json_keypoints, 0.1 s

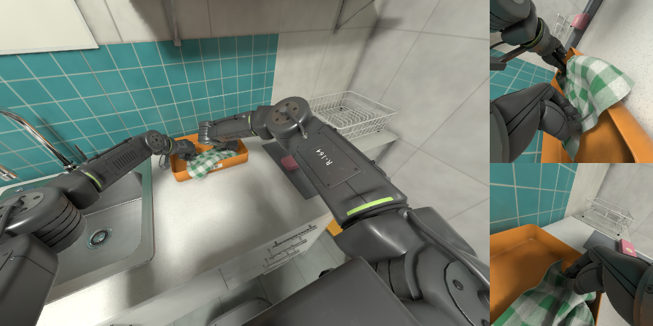R 688 -186 63, 35 5 -93, 16 -99 0, 0, tips 13 32 105, 20 42 106, 6 43 105, -8 36 47, -18 35 43. L 688 -21 64, 35 -3 -93, -16 98 -9, 0, tips 12 -24 104, 19 -35 103, 5 -34 103, -8 -36 47, -18 -35 42. Base. Camera 131 -32 538, 65 -28 -71, -39 -92 0
{"right": {"points": [645.6, -192.1, 174.8, 686.6, -176.0, 62.7, 689.7, -195.7, 62.8], "thumb": [13.3, 31.7, 105.2], "index": [20.1, 42.0, 105.5], "middle": [5.9, 43.4, 105.0], "ring": [-8.2, 35.7, 47.3], "little": [-18.4, 35.3, 42.8]}, "left": {"points": [645.4, -16.7, 176.4, 686.3, -11.0, 63.2, 689.4, -30.6, 65.1], "thumb": [11.8, -24.0, 103.7], "index": [18.6, -35.3, 103.1], "middle": [4.7, -34.3, 103.1], "ring": [-8.4, -36.0, 46.8], "little": [-18.2, -35.2, 42.5]}, "base": [0.0, 0.0, 0.000]}

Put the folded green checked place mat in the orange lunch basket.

{"right": {"points": [656.6, -188.3, 144.2, 697.8, -173.5, 32.0, 700.9, -193.2, 32.4], "thumb": [18.2, 70.9, 79.9], "index": [13.6, 22.1, 94.6], "middle": [2.9, 25.4, 93.1], "ring": [-8.3, 34.9, 47.9], "little": [-18.1, 35.1, 43.0]}, "left": {"points": [656.3, -20.2, 145.3, 697.5, -14.1, 32.3, 700.6, -33.8, 34.2], "thumb": [17.2, -60.0, 85.3], "index": [12.8, -21.6, 94.5], "middle": [1.6, -20.8, 92.9], "ring": [-9.1, -35.9, 46.9], "little": [-17.8, -34.9, 42.8]}}
